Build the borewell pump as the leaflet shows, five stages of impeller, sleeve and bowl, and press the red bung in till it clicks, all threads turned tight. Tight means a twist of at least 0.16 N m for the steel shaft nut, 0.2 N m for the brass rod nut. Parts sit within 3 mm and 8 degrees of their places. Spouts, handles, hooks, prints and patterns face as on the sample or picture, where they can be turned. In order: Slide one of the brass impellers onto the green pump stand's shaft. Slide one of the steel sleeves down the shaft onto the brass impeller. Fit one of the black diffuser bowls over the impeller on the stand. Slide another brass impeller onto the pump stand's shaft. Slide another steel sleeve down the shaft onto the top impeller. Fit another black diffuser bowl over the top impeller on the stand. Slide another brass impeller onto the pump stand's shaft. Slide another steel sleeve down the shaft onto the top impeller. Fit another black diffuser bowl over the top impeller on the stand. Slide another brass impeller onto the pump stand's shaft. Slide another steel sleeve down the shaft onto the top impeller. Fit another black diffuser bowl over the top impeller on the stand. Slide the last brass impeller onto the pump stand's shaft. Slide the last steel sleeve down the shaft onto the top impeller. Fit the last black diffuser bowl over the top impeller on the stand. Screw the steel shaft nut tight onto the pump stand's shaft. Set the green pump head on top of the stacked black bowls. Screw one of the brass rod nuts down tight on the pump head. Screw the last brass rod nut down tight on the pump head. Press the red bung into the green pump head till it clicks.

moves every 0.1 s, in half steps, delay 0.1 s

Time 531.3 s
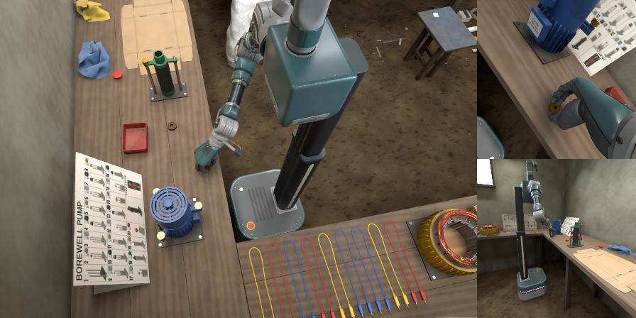C565 R479808386500600500419500441017t515531624i524562626m507563625r490541557l478542551e522736477

R502470496500496500500m499491496r500501499
R501460495500490500500
R503454493500484500500
R504452491500474500500
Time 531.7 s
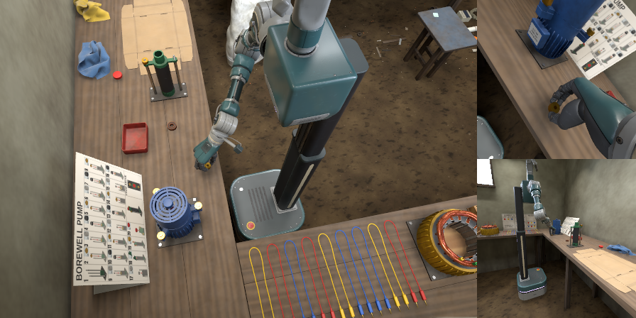C565 R480801385500600500423500436017t515531624i524561626m506563625r490542556l478542551e519734480

R504452488500468500500
R503454486500464500500
R503456486500462500500e438466517
R503458486500460500500
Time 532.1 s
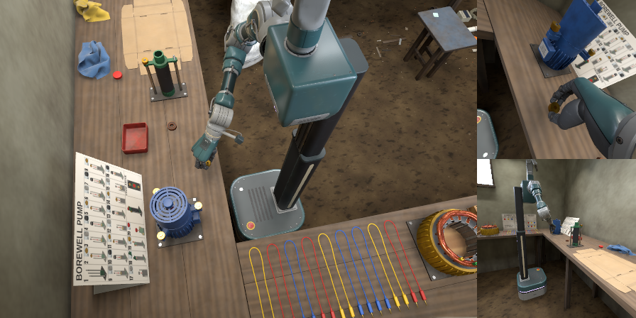C565 R480791383500600500441500419017t515531624i524561626m506563625r490542556l478542551e508729483

R503458486500458500500t503519494i498489496r500501500
R503456486500458500500t503521493i498488496m500490496
R503456489500460500500t503522493
R501454490499460498500t503522492
